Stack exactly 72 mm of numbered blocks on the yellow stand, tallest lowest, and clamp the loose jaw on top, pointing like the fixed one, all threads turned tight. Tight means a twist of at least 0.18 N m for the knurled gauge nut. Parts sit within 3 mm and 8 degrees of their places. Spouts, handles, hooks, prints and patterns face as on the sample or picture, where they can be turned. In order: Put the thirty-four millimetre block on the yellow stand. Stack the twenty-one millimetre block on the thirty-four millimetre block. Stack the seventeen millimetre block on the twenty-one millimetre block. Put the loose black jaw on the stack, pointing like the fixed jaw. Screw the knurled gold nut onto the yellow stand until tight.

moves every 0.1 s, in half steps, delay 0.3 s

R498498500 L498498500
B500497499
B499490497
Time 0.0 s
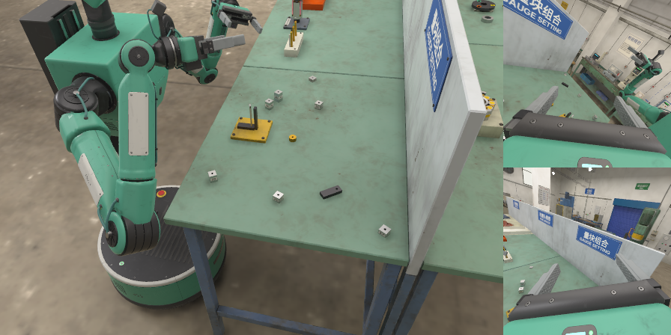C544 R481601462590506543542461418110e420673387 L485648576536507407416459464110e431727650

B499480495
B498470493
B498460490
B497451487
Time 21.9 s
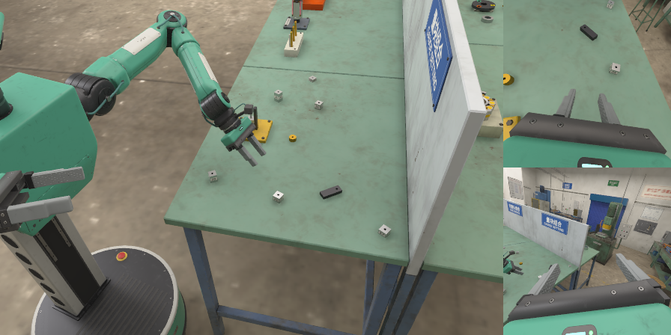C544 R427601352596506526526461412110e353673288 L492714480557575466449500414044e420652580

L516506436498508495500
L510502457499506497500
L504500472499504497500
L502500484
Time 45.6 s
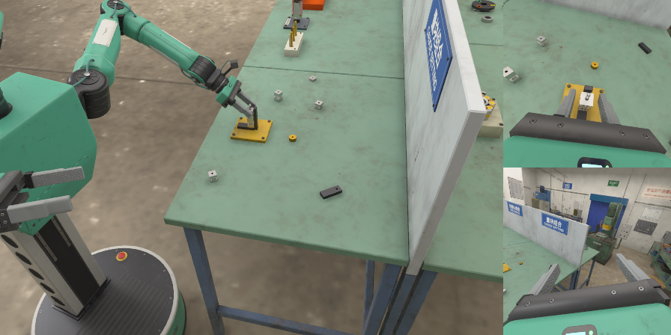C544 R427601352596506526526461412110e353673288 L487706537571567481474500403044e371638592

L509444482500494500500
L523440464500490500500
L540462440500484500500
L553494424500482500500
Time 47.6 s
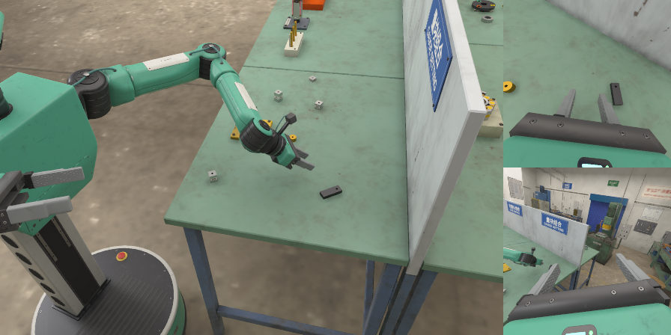C544 R427601352596506526526461412110e353673288 L533714471571567520527500404044e459665542

L522508466499492497500
L513504477498496499500
L507502488
L503502493500498500500
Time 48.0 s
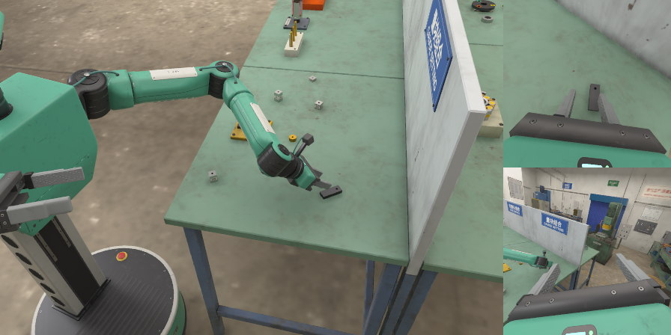C544 R427601351596506526526461412110e353673288 L541719458569567528537500407044e465668526

L501500496
hold
hold
hold
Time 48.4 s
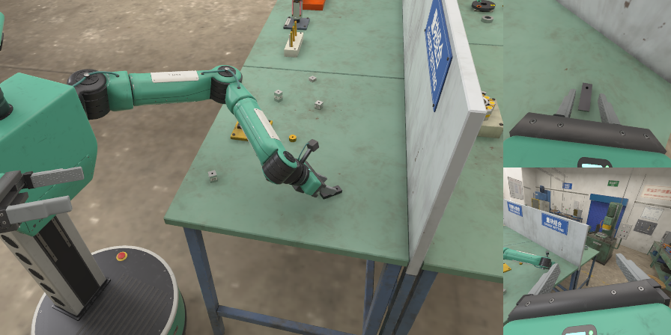C544 R427601352596506526526461412110e353673288 L543720455568567529539500408044e466668523

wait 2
L506504507500502500500
L517512513500504500500
L524520516
L525520514
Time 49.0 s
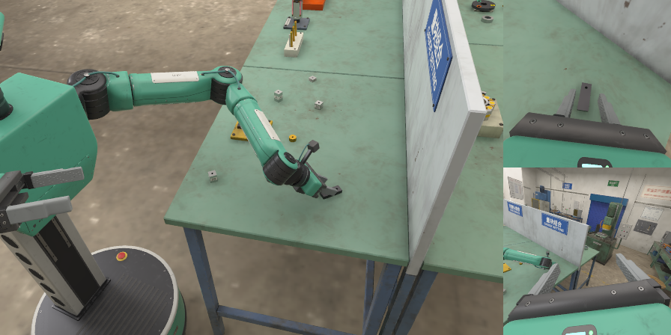C544 R427601352596506526526461412110e353673288 L543720455568567529539500408044e466668523

L522518510
L516512508
L507506505
hold
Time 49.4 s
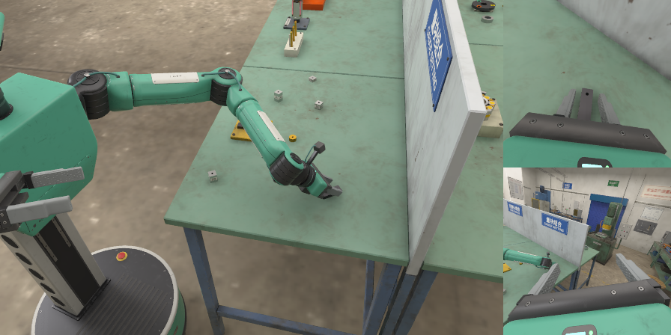C544 R427601352596506526526461412110e353673288 L549725458569567528537500407044e466670523

hold
L497498501500502500460
L497498501500502500460
L499498502500500500460
L499498502500500500476
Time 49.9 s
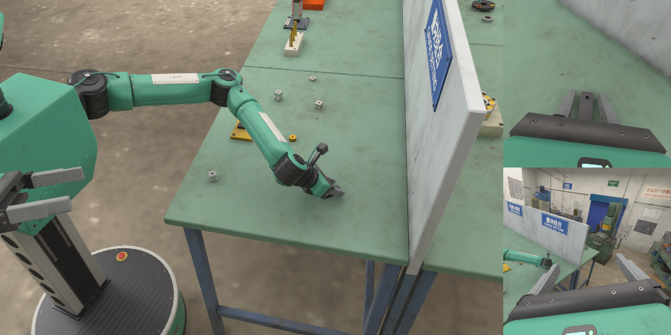C544 R427601352596506526526461412110e353673288 L550726459569567527537500407044e466670523

hold
hold
hold
hold
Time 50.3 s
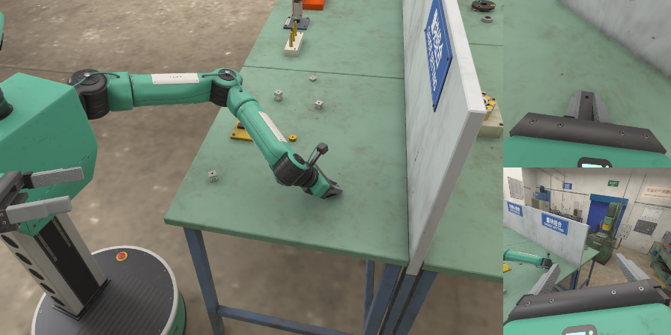C544 R427601352596506526526461412110e353673288 L550726459569567527536500407023e466670523

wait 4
L497480503
L493462506
L481442521500504500500
L464436538501510498500
L448442557501514498500
L437454570500516500500e457468595
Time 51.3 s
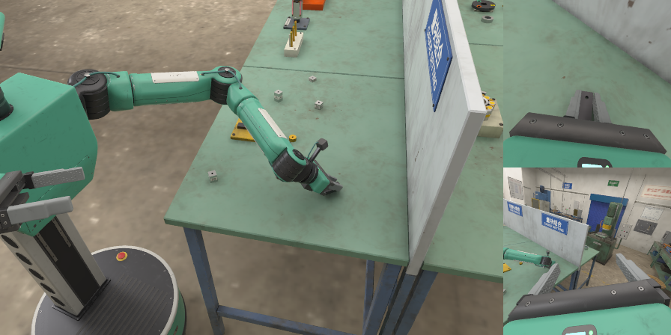C544 R427601351596506526526461412110e353673288 L549720460569567526535500406023e465668527

L434460575500516500500
L433462575500516500500
L431464574500516500500
L431462574500516500500
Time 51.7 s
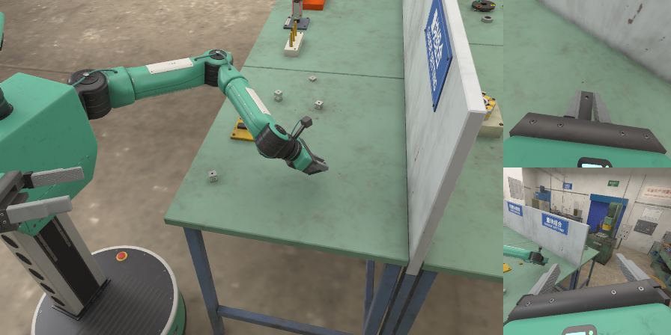C544 R427600352596506526526461412110e353673288 L537709474572567519525500403023e456661546

L433462575500516500500
L433462575500516500500
L431462574499516502500
L431460574500516500500
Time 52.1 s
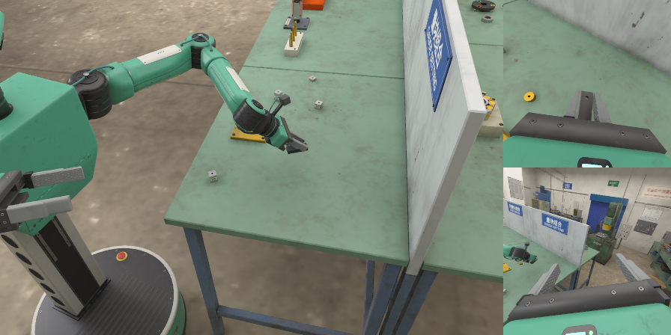C544 R427601352596506526526461412110e353673288 L523702489574566510514500401023e440657566

L431462574500516500500
L431462574502516501500
L431462572502516501500e377480551
L431462572500516500500
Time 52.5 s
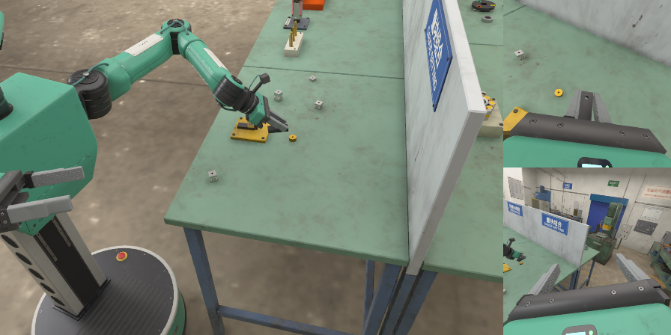C544 R427601352596506526526461412110e353673288 L510695504575567501502500400023e418651582

L431464574500518500500
L431470574500518500500
L431484572500516500500
L435500569500516500500
